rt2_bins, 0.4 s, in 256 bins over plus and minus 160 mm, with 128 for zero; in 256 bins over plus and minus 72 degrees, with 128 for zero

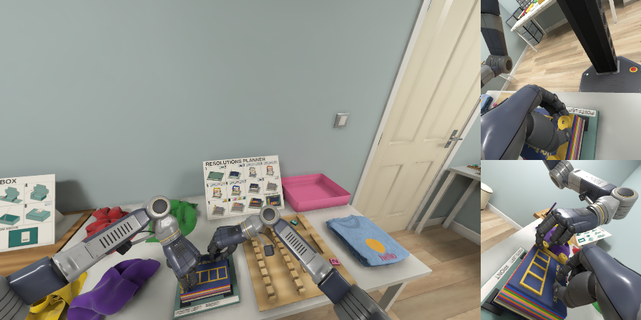R 493 -14 83, 1 44 -90, 0 90 44, 0, tips 15 39 123, 16 59 125, 6 44 74, -10 40 66, -22 39 59. L 440 85 85, 0 0 -100, 77 64 0, 17, tips 16 -30 124, 24 -62 125, 6 -60 126, -10 -43 56, -22 -42 51. Base. Head -12 24. Camera 121 -20 615, 89 -19 -41, -21 -98 0

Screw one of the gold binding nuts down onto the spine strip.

0 128 128 128 128 128 128 194 128 128 128 128 128 128 128 128 128 128 128 128 128 128 128 128 128 128 128 128 128 179 130 153 135 130 113 131 128 112 133 128 128 129 128 128 129 128 128 128 128 128
